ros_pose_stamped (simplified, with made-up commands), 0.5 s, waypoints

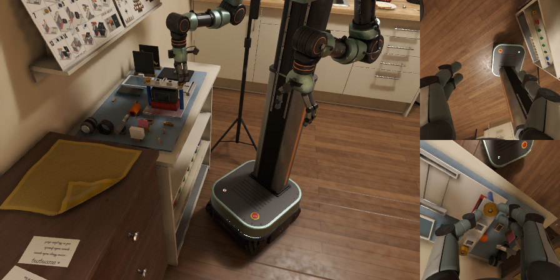R 311 -279 176, 0 0 -100, 33 95 0, 27, tips 0 -22 145, 12 21 146, -12 22 146. L 252 252 254, 0 0 -100, 0 -100 0, 100, tips 0 60 146, 12 -58 147, -12 -58 147. Base. Camera 991 671 789, -52 -57 -63, -75 66 2
right_pose: {position: {x: 0.3112, y: -0.2786, z: 0.1757}, orientation: {x: 0.165, y: 0.986, z: 0.002, w: 0.000}}
right_gripper: {position: 0.0266}
right_thumb: {thumb_x: 0.0000, thumb_y: -0.0223, thumb_z: 0.1450}
right_index: {index_x: 0.0115, index_y: 0.0211, index_z: 0.1462}
right_middle: {middle_x: -0.0115, middle_y: 0.0216, middle_z: 0.1462}
left_pose: {position: {x: 0.2520, y: 0.2520, z: 0.2541}, orientation: {x: -1.000, y: 0.000, z: 0.001, w: 0.001}}
left_gripper: {position: 0.1002}
left_thumb: {thumb_x: 0.0000, thumb_y: 0.0595, thumb_z: 0.1457}
left_index: {index_x: 0.0115, index_y: -0.0578, index_z: 0.1468}
left_middle: {middle_x: -0.0115, middle_y: -0.0578, middle_z: 0.1468}
base: {forward: 0.0000, left: 0.0000, turn_left: 0.000}

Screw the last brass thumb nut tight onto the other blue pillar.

right_pose: {position: {x: 0.3131, y: -0.2783, z: 0.1752}, orientation: {x: -0.252, y: 0.968, z: 0.000, w: 0.001}}
right_thumb: {thumb_x: 0.0000, thumb_y: -0.0221, thumb_z: 0.1449}
right_index: {index_x: 0.0115, index_y: 0.0208, index_z: 0.1461}
right_middle: {middle_x: -0.0115, middle_y: 0.0210, middle_z: 0.1461}
left_pose: {position: {x: 0.2519, y: 0.2520, z: 0.2541}, orientation: {x: -1.000, y: 0.000, z: 0.001, w: 0.001}}
left_gripper: {position: 0.1004}
left_thumb: {thumb_x: 0.0000, thumb_y: 0.0587, thumb_z: 0.1453}
left_index: {index_x: 0.0115, index_y: -0.0577, index_z: 0.1470}
left_middle: {middle_x: -0.0115, middle_y: -0.0577, middle_z: 0.1470}
base: {forward: 0.0000, left: -0.0001, turn_left: 0.000}
